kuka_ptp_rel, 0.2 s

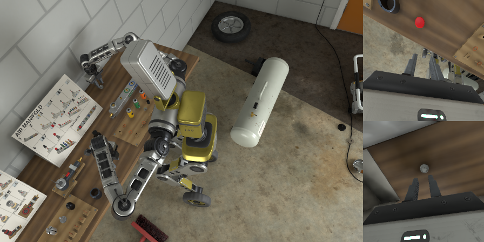R joints 104 27 -123 59 -64 76 -137, 578 -237 855, -1 0 -100, -31 -95 0, 25. L joints 143 79 -121 138 112 -97 58, 271 279 958, 0 0 -100, 0 -100 0, 32. Torso joints 317. Base. Camera -302 704 2234, 20 -47 -86, -97 -20 -12

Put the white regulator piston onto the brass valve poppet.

R: PTP_REL {A1 -1.99, A2 -0.70, A3 0.19, A4 -4.18, A5 0.29, A6 -0.11, A7 -1.60}
L: PTP_REL {A1 -0.02, A2 -0.07, A3 0.00, A4 -0.02, A5 0.01, A6 0.03, A7 0.02}
